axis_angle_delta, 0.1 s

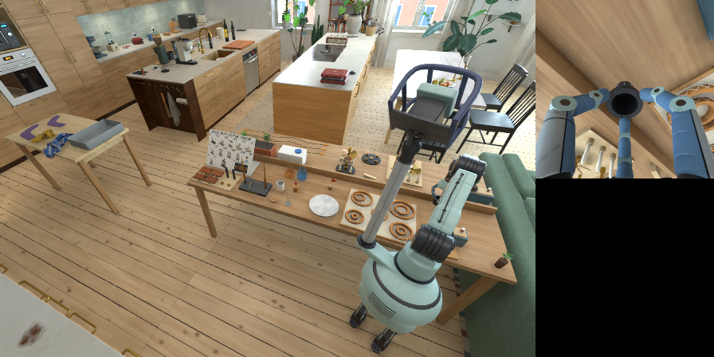R 597 144 104, 1 0 -100, -77 64 -1, 49, tips 0 -32 146, 28 16 146, -28 16 146. Base. Camera -851 -57 1236, 43 61 -66, 79 -61 -5

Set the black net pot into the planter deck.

position: -2.7 -1.7 2.1; rotation: -0.18 0.98 -0.05 0.2; gripper: 3.4; thumb: 0.0 0.8 -0.2; index: -1.1 -0.7 -0.4; middle: 1.0 -0.6 -0.4
base: 0.0 0.0 0.0
